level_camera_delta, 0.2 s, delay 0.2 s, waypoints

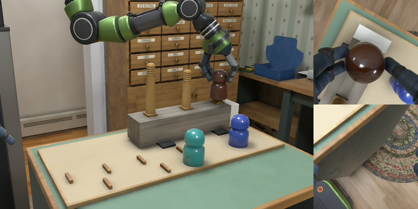R -371 350 703, 56 82 -13, -13 -7 -99, 126, tips 0 -75 146, 12 74 147, -12 74 147. L 204 252 1048, 20 94 27, 79 1 -61, 45, tips 0 31 145, 12 -30 146, -12 -32 147. Base. Camera 433, 0 32 95, 100 -2 0

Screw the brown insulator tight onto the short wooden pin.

R500500500500500500500 L497501502499619500485t500490498i500508498m500509498 B500500500
